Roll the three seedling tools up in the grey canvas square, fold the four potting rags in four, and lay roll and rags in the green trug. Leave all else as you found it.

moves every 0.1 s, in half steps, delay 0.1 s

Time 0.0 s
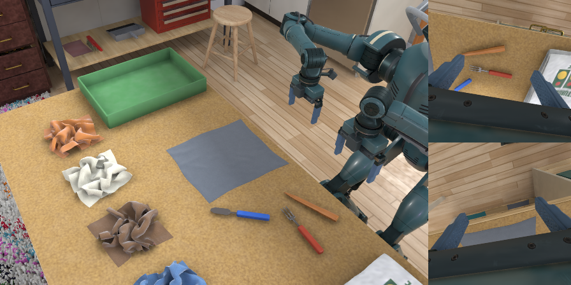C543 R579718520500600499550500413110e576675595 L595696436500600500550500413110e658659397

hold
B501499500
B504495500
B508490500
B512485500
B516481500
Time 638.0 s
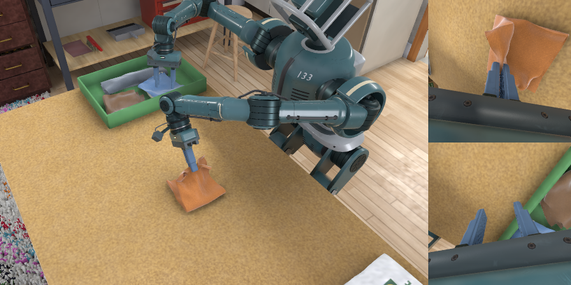C543 R458710546496597476401500517046e493668626 L485729463530580447460561569004e532665457

L492526514491500495500
L493524512
L493526512498500499500
L494526510498500499500
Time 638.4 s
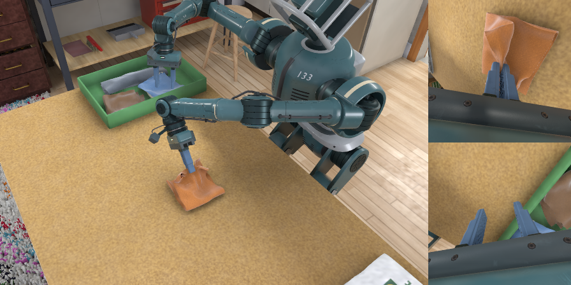C543 R458710546496597476401500517046e493668626 L484734466533576444462565566003e530670463

L495524509497502498500
L497522505
L499514502498500499500
L499506502
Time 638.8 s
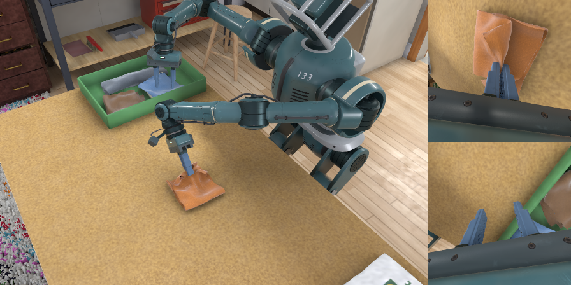C543 R458710546496597476401500517046e493668626 L483740467533574442463567565003e529676467

hold
hold
L500500500500500500540
L498500499500500500540
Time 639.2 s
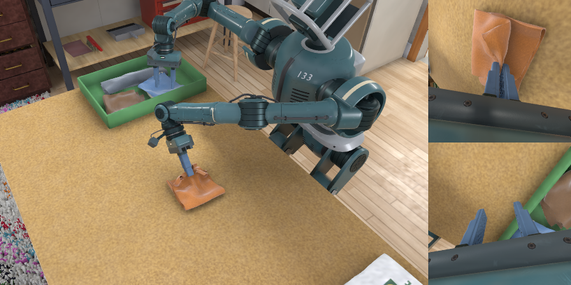C543 R458710546496597476401500517046e493668626 L483740468533574442463567565003e529676468

L497498501502500501540
L498498503502500501533
hold
L498498503
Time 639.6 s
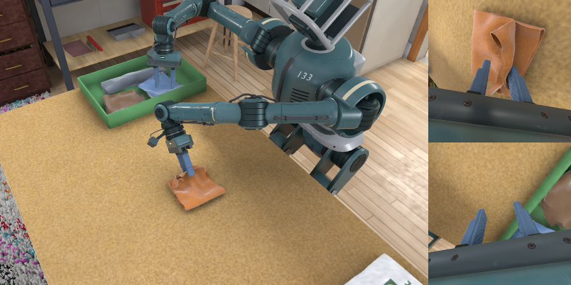C543 R458710546496597476401500517046e493668626 L482740468533575443463566565040e529676468

L498496503502500501500
L498496503
L498496503503500502500
L497496505505500503500
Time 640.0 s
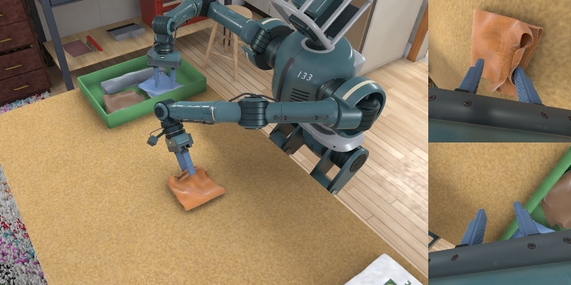C543 R458710546496597476401500517046e493668626 L482739469533576443463566566050e529675468

L497494505507500504500
L499492506507500504500
L496490507507500504500
L496490507507500504500
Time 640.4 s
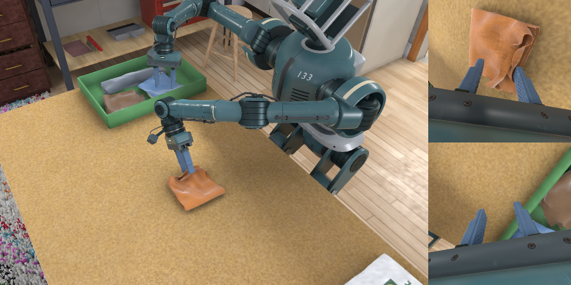C543 R458710546496597476401500517046e493668626 L481738470530579447461561569050e529673465

L496488507512500507500
L496484507516500509500
L496478507517500510500
L497476510519500511500
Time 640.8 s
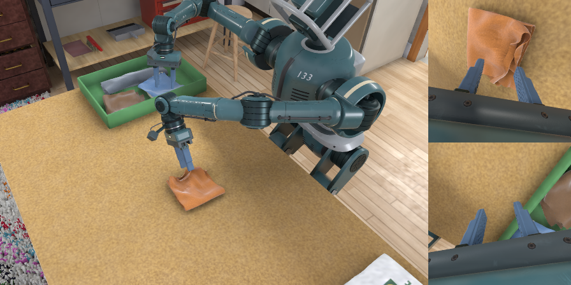C543 R458710546496597476401500517046e493668626 L480735471526585454458553574050e530669462

L495472509519498511500
L496472507517500510500
L497482505510500506500e509492477
L499494502
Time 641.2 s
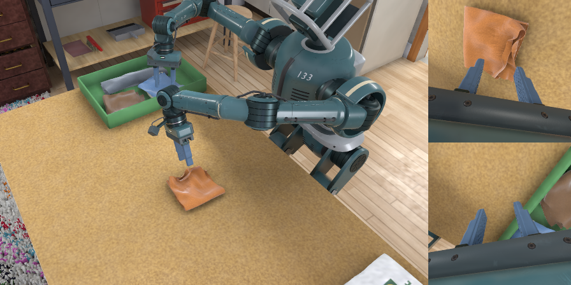C543 R458710546496597476401500517046e493668626 L479729473519592467454538580050e533664453

hold
hold
hold
hold
L510506483507504504495
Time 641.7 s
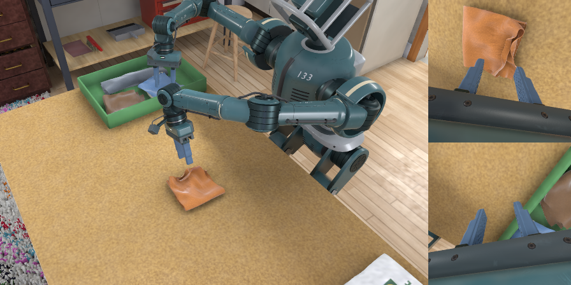C543 R458710546496597476401500517046e493668626 L479728473519593467454538580050e533664453

L523510465515506506500
L527512458518506508495
L522514466517508507495
L518514473516508509500
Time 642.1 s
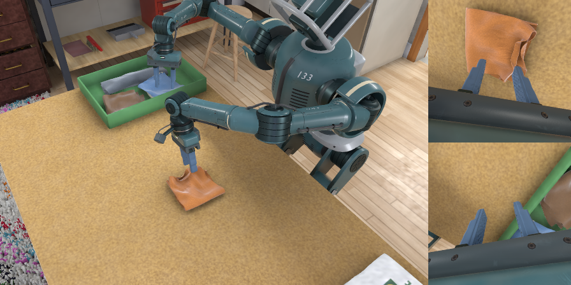C543 R458709546496597476401500517046e493668626 L483731466513596476456527585041e538663441

L517516478516508509495
L516520479513510505500
L514526480510510503495
L512528484508510502500
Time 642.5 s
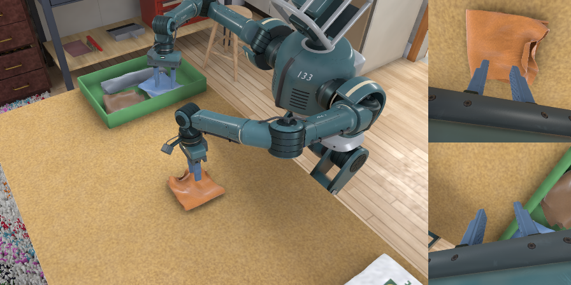C543 R458709546496597476401500517046e493668626 L487735461506599486461516591031e545664429

L512528486506510501495
L511528493506510501500
L508524498508510502495
L501516505
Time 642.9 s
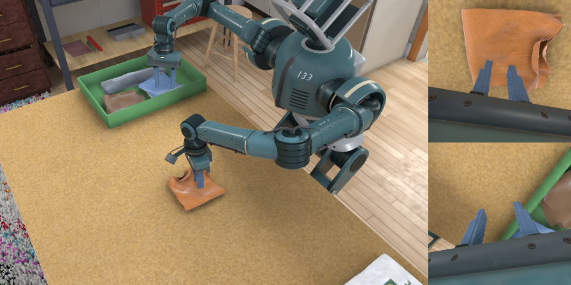C543 R458710546496597476401500517046e493668626 L489741459503600491468509594020e549668423

L497512517502502501495
L494510527
L492508530500500500495
L493506528
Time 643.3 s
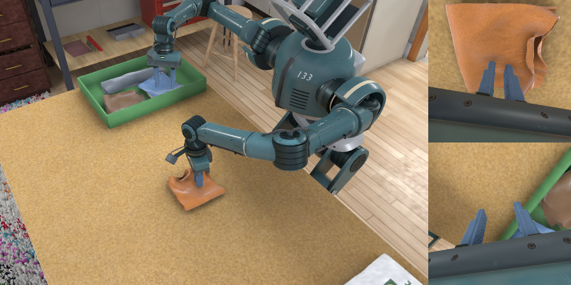C543 R458710546496597476401500517046e493668626 L489743463503600492469508595011e547669424

L494504527500500500497
L495504525
L495504525500500500497
L495502525
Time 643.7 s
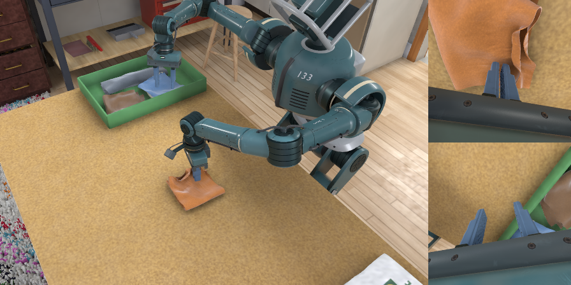C543 R458710546496597476401500517046e493668626 L487744469503600492469508595000e544670428

L494502527
L493502528
L492502530
L494500531
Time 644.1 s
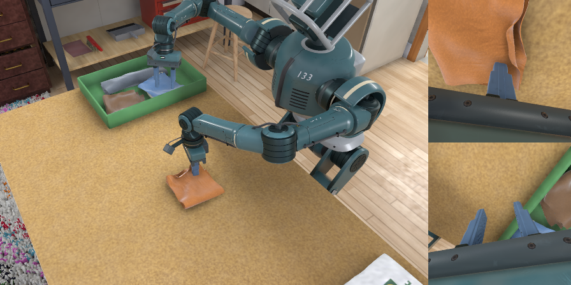C543 R458710546496597476401500517046e493668626 L486745475503600492469508595000e541671432

L494500531
L493500528
L494500527
L495494520
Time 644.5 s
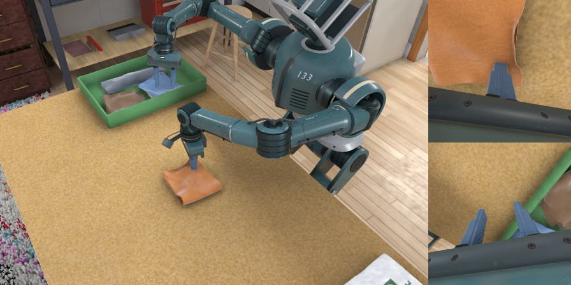C543 R458710546496597476401500517046e493668626 L485745481503600492469508595000e539672436

L495484516
L497474512
L499470509
L500480504
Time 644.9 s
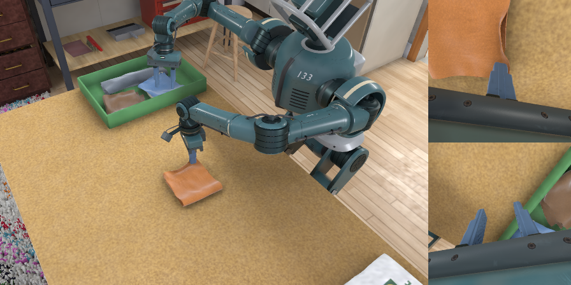C543 R458710546496597476401500517046e493668626 L484741485503600492469508595000e537670439

hold
L500500500
hold
L500500496
L501496470502494501500
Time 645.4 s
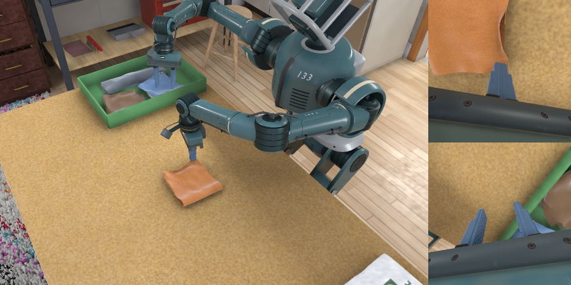C543 R458710546496597476401500517046e493668626 L484739485503600492469508595000e537669439

L502492445503486502500
L502492437505484503500
L503496444508484502500
L503500451506488501500
